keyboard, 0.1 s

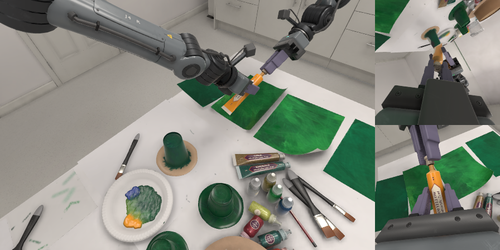R 159 447 509, 65 66 38, 50 0 -86, 34. L 217 415 549, -73 48 -48, 12 -60 -79, 19. Base. Camera 659, -7 77 63, 100 9 0

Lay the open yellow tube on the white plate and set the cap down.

R> a6 f2 s4 e1 x3 L> d3 f2 w2 e1 l1 x8
